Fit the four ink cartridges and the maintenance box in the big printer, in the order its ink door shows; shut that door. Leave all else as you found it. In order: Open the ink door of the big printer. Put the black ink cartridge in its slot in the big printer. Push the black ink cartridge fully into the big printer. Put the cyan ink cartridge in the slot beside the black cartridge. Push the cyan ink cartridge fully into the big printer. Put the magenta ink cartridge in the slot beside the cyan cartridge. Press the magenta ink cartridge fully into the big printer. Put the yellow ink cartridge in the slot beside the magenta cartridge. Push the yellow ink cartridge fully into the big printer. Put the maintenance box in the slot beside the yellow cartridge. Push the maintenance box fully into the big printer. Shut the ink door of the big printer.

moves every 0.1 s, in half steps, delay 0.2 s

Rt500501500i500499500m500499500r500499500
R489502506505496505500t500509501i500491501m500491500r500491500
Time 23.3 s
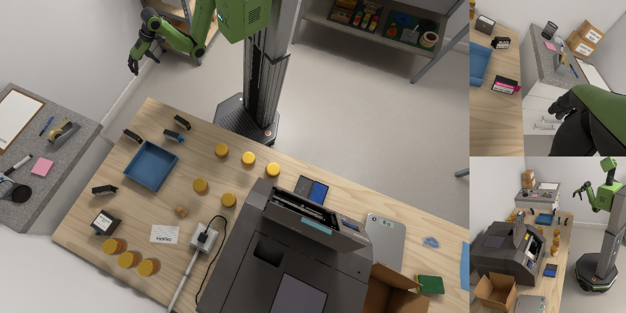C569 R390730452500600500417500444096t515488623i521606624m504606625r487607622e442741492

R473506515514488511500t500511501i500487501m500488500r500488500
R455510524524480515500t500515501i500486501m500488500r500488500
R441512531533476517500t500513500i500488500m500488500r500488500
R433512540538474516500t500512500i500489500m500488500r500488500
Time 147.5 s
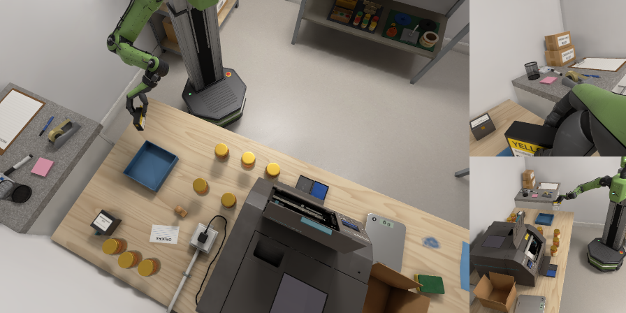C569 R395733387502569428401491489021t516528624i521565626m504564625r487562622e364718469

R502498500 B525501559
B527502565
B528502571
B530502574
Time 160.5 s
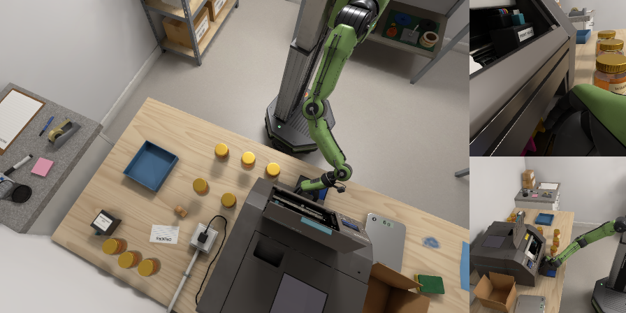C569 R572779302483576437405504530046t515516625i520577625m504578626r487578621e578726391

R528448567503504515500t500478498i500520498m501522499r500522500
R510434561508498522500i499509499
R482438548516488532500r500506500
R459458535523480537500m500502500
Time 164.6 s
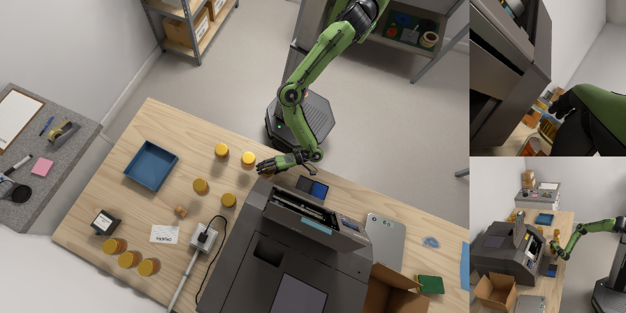C569 R532775337435574482428432484096t514490624i521606624m504607625r487607622e550715402

R509488496502490502500
R520474490503480505500t500500499
R525460487504474509500t501498500
R527452485506470513500
R538452481504470511500
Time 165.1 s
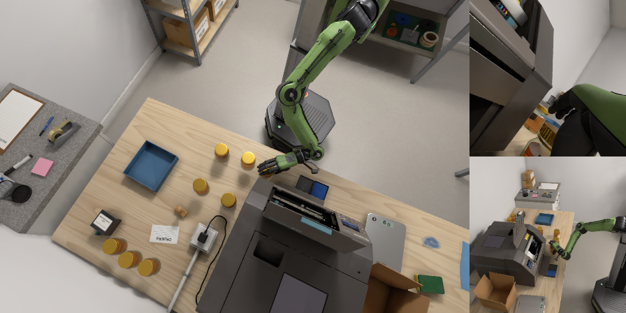C569 R534772335435573478431431478096t514490623i521606624m504607625r487607622e549712401

R556456474501474504500
R574456466493482493500
R584454457485492483500
R589450452479498473500
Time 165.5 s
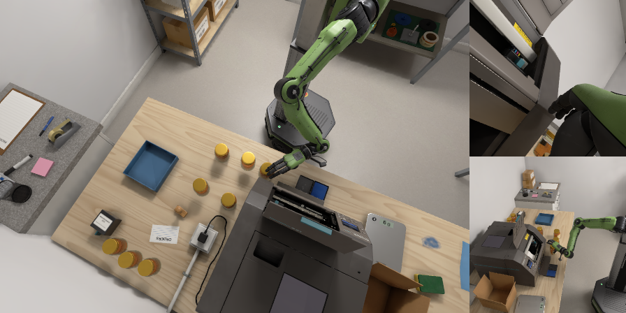C569 R545761330437569464443428462096t515488623i521606624m504607625r487607622e548700395

R587446452478500469500
R582440455478502469500
R576436458478502469500
R566436464479502471500
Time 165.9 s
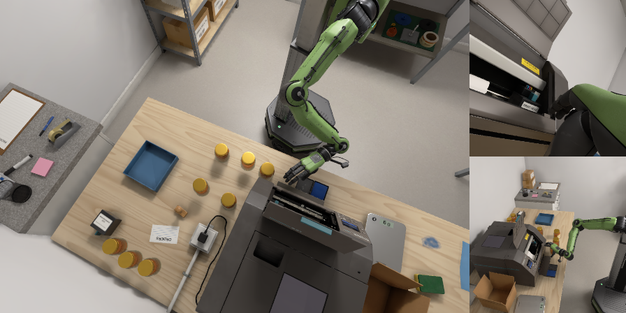C569 R565750319452574452429435471096t515488623i521606624m504607625r487607622e554702391

R555440470480502476500
R543450478485500481500
R532460484489500486500
R518476491494500491500
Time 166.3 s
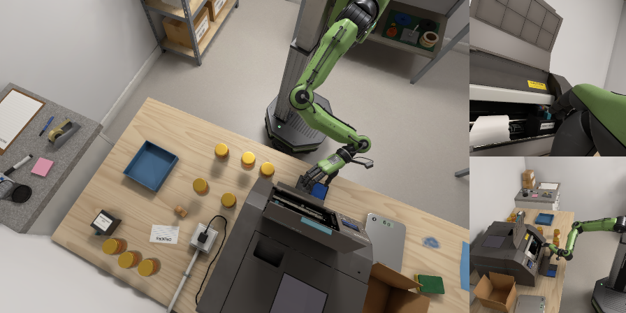C569 R579736311466574442417447482096t515488623i521606624m504607625r487607622e559703387

hold
hold
hold
hold
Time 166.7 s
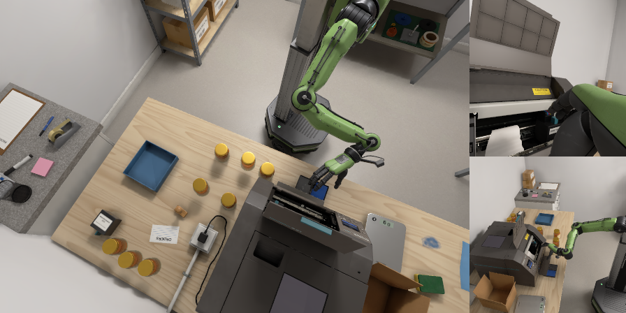C569 R582732309470574440414452484096t515488623i521606624m504607625r487607622e560703387

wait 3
B498500498
B491500490
B478500477
B464501462
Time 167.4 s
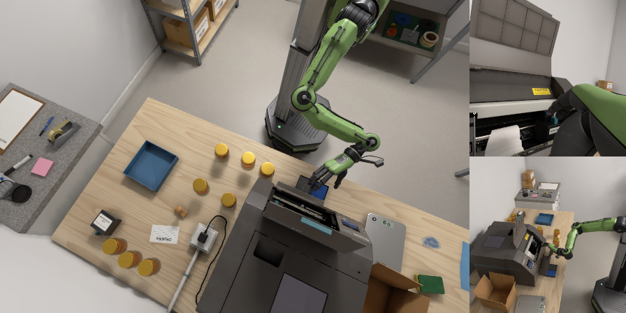C569 R581732310469574440414451484096t515488623i521606624m504607625r487607622e558703388

R491496506 B452502449
R491498506498500500500 B444503441
B440504437
R502498502 B439504436
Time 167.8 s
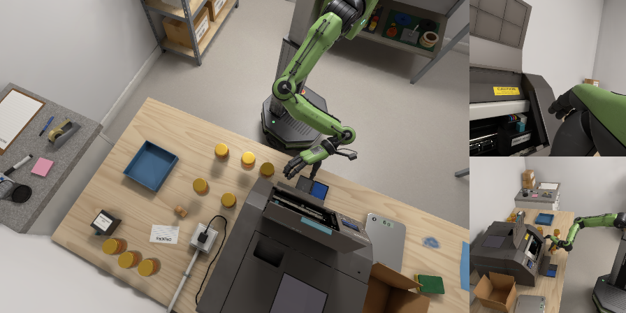C569 R552732323463574443413451492096t515488623i521606624m504607625r487607622e538703402

B441504439
B446503446
B454502455
B466501466
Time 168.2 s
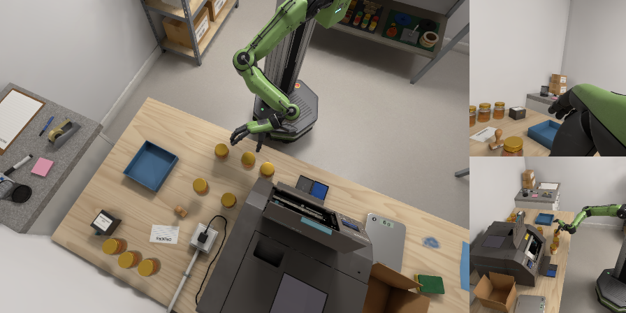C569 R494732361452573452413451511096t515488623i521606624m504607625r487607622e495703445

R507500495 B480501479
B493501491
B500501492
B501501483
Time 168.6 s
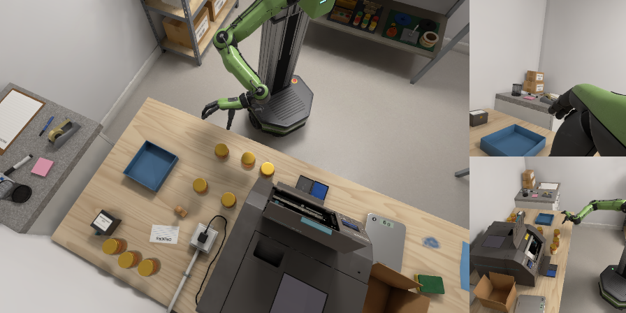C569 R473732381448573456415452519096t515488623i521606624m504607625r487607622e484703460

B500501469
B500501458
B500501449
R500500500 B500501441
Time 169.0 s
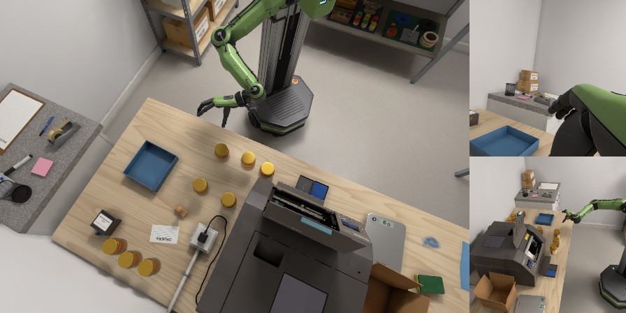C569 R467732385446574459416451523096t515488623i521606624m504607625r487607622e480703464

B500501434
B500501429
B500501424
R500500502 B500501422
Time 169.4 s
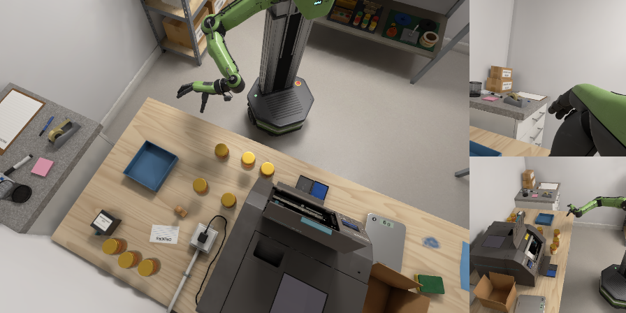C569 R438732411439573471422451539096t515488623i521606624m504607625r487607622e466703489

R500500500500502500500 B501501421
B501501422
R502498500500500500500 B500501425
B500501430
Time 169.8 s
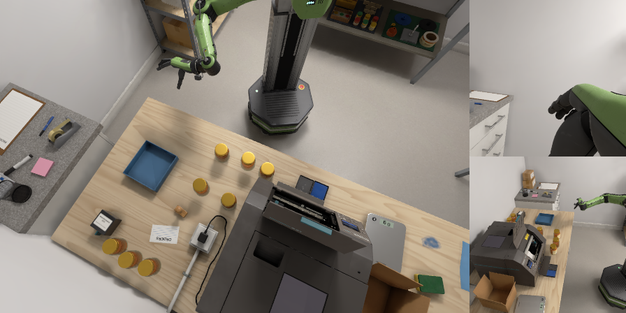C569 R412732448434574486434451557096t515488623i521606624m504607625r487607622e457703517

B501501436
B501501443
R501500496 B501501451
B500501462
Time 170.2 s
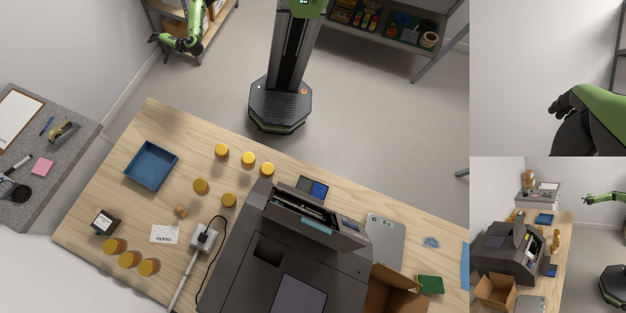C569 R398732481432574498445451568096t515488623i521606624m504607625r487607622e455703537

B500501472
B501501484
R503498496500500500500
B505501500
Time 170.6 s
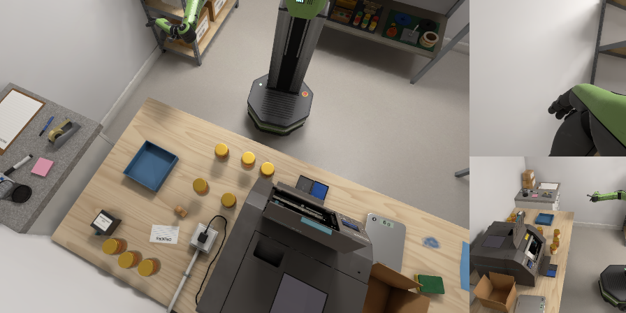C569 R392732505433574507454451575096t515488623i521606624m504607625r487607622e456703553

B512501503
B520501502
B527501499
B534500497
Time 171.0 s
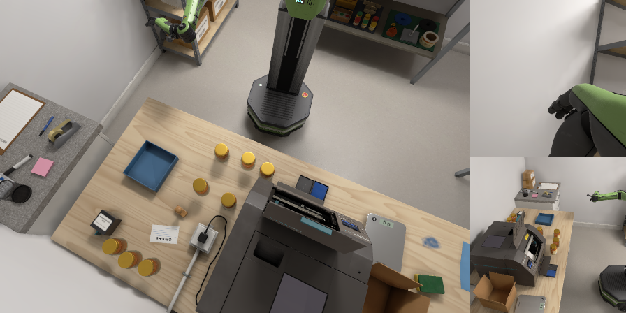C569 R392732500433574506453452574096t515488623i521606624m504607625r487607622e455703549

B540500497
B546500499
B552500501
B557499502
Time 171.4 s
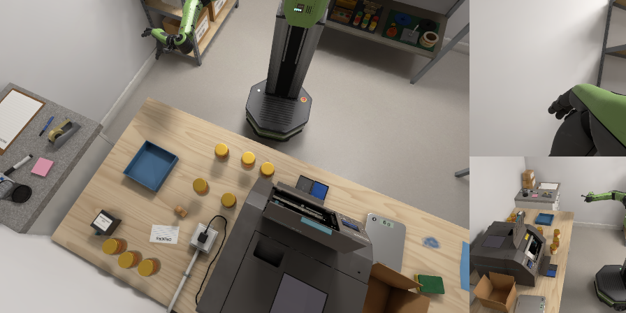C569 R389732482433574504452452573096t515488623i521606624m504607625r487607622e451703533

B561499504
B565499507
B568499509
B570499511
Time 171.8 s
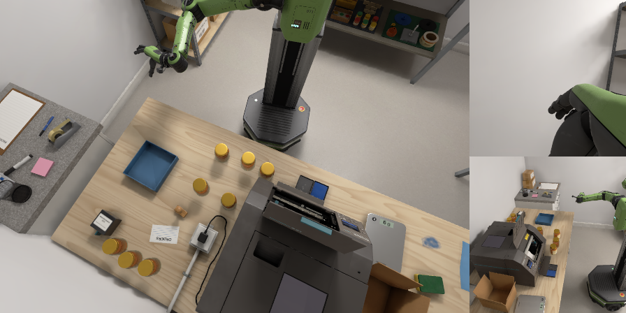C569 R384732454433574503450452572096t515488623i521606624m504607625r487607622e446703506

B571499513
B572500514
B572500514
B571500514
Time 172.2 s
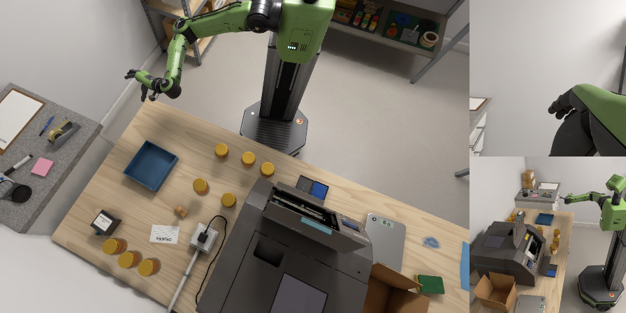C569 R379732414432574500447452570096t515488623i521606624m504607625r487607622e438703464

B569500513
B566500514
B564500513
B560500513
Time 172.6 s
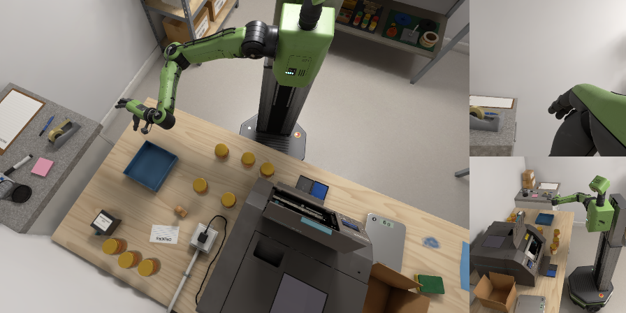C569 R376732376433574498445451568096t515488623i521606624m504607625r487607622e433703429

B555500512
B550500511
B544500509
B538500508
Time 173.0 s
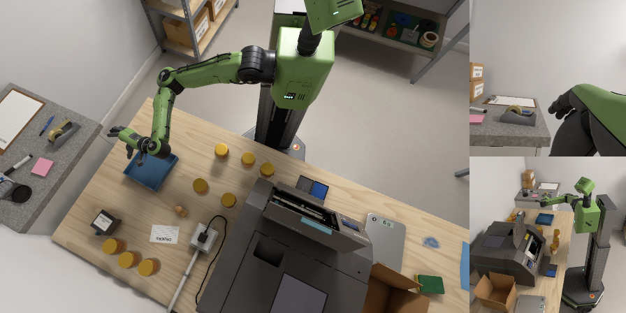C569 R375732348433574496443451566096t515488623i521606624m504607625r487607622e430703407

B531500507
B525500506
B517500504
B510500502
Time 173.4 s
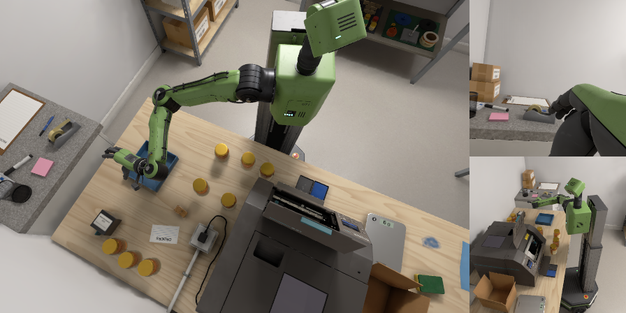C569 R375732326433574494441451565096t515488623i521606624m504607625r487607622e428703384

hold
hold
hold
hold
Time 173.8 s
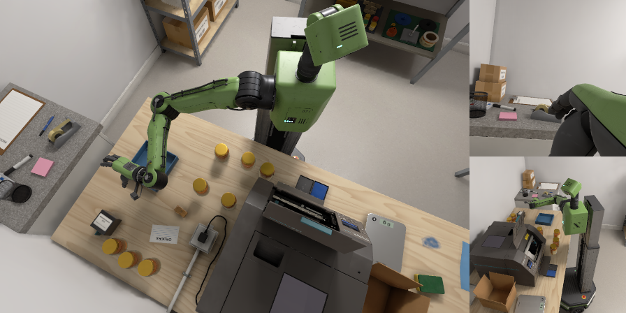C569 R375732321433574494441451564096t515488623i521606624m504607625r487607622e428703381

hold
hold
hold
hold
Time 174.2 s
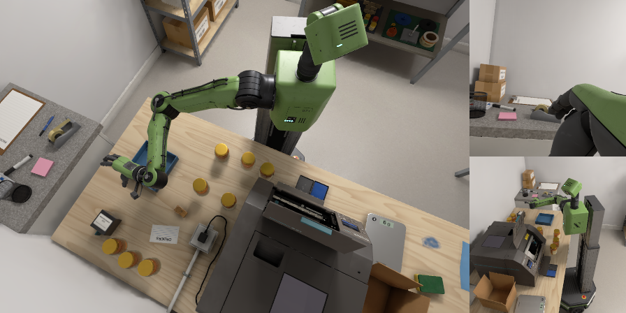C569 R375732321433574494441452564096t515488623i521606624m504607625r487607622e428703381

hold
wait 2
R500508500e500508500
R500524500e500524500
R500540500e500538500
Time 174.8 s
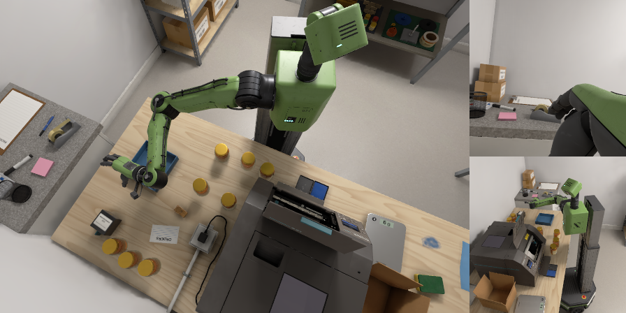C569 R375732321433574494441452564096t515488623i521606624m504607625r487607622e428704381

R500550498e502546500
R500554498e502548502
R502552500e502548502
R502546498e500546500
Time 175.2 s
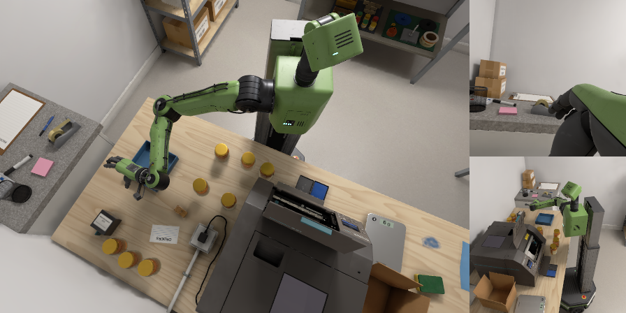C569 R375742321433574493440452564096t515488623i521606624m504607625r487607622e428713381

R500536498e498542498
R500520498e498528498
hold
hold
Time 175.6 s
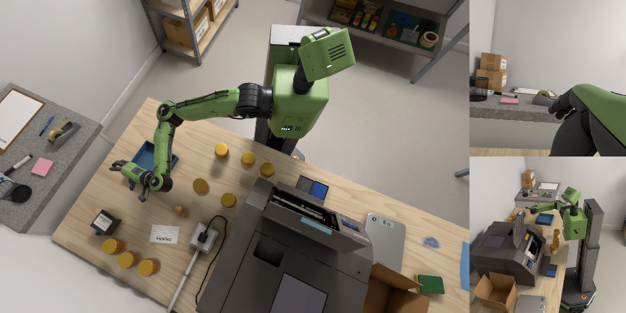C569 R375751321433574494441452564096t515488623i521606624m504607625r487607622e428722381

hold
hold
hold
R500500500
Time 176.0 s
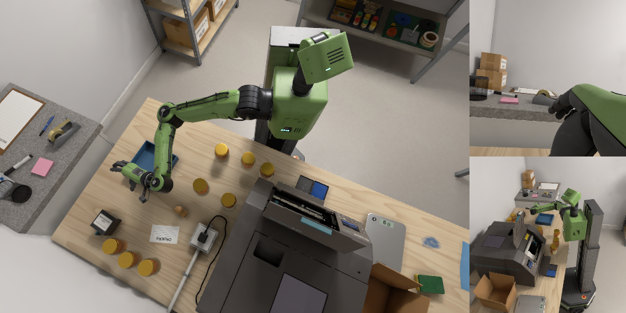C569 R375751321433574494441451564096t515488623i521606624m504607625r487607622e428722381

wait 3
R483506480490494498500
R463514460483490495500
R450520443475484493500
R444522432469480492500
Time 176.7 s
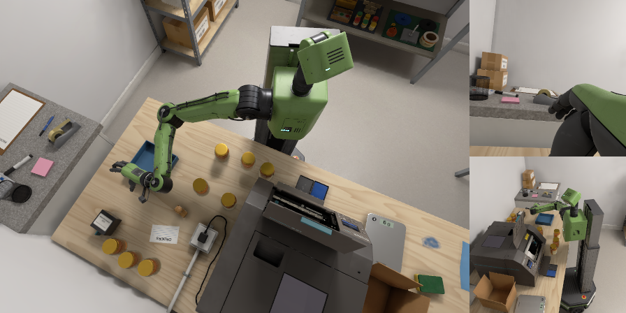C569 R372752318434574488439455565096t515488623i521606624m504607625r487607622e429724380

R445520426465480493500
R449520427463478493500
R457524437464480495500
R467528449468482496500
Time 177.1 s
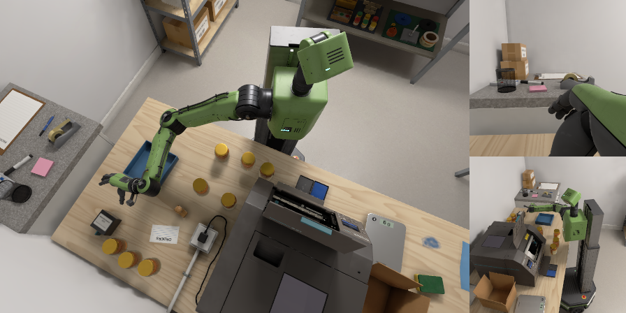C569 R361756303442572463428474564096t515488623i521606624m504607625r487607622e431729374

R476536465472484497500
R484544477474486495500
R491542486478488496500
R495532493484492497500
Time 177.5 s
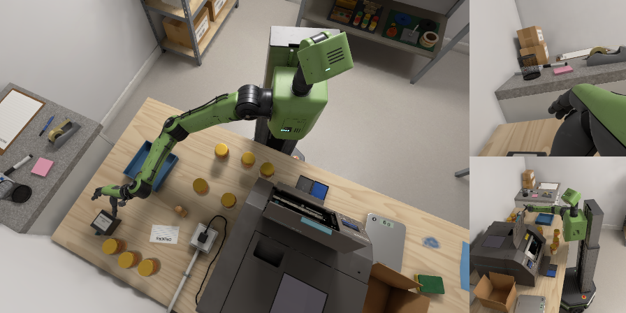C569 R355762293449565443420489559096t515488623i521606624m504607625r487607622e433732372

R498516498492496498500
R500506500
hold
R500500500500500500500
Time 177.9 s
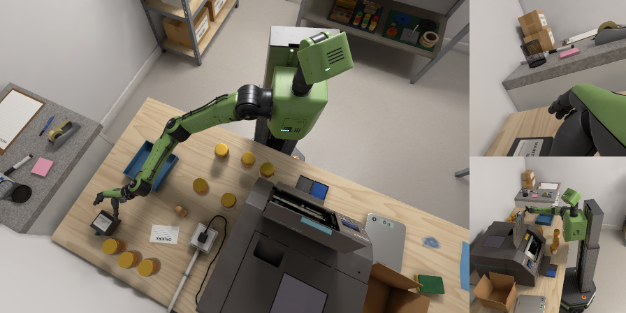C569 R353769291455559433416498554096t515488623i521606624m504607625r487607622e434734372

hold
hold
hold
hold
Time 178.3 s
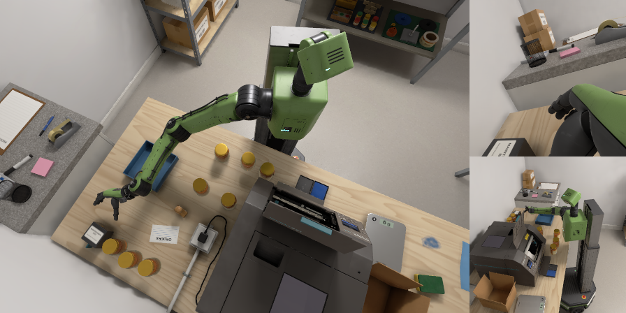C569 R353769291455559433416498554096t515488623i521606624m504607625r487607622e434734372

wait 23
R500496500
R500480500495500503500
R502464500493502505500
R502460502493502507500
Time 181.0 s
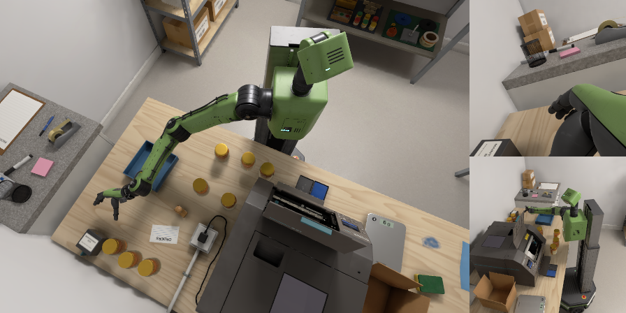C569 R353769291455559433416498554096t515488623i521606624m504607625r487607622e434734372

R502466500495500505500
R502480498497500504500
hold
R500498500
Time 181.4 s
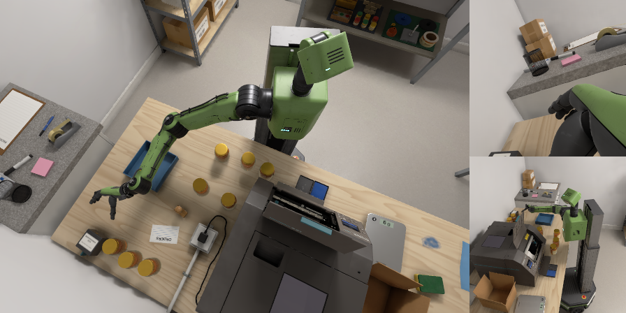C569 R353760291452553430417497555096t515488623i521606624m504607625r487607622e432730375

hold
hold
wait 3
B504500503
B517500508
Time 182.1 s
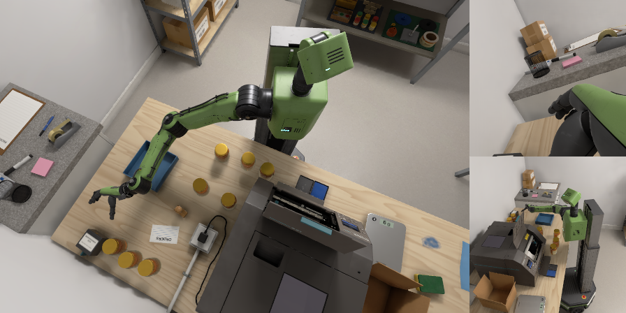C569 R353760291452553430417497555096t515488623i521606624m504607625r487607622e431730375

B531500515
B537501518
B532501517
B517500508
